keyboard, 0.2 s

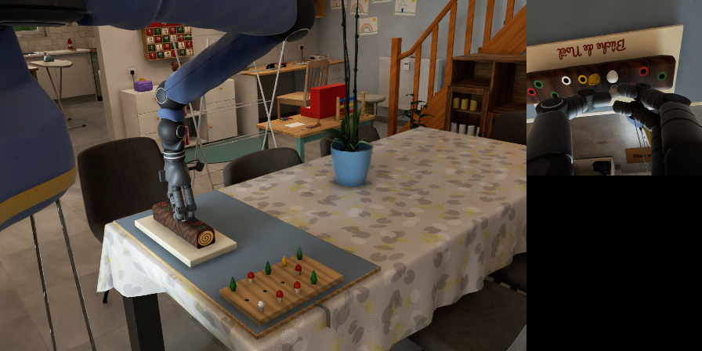R -268 568 1263, 0 100 1, 47 1 -88, 4, tips 0 -16 158, 15 13 161, -15 9 159. Camera 670, -1 34 94, 100 4 0

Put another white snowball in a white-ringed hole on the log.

> x4 thumb 0 -1 2
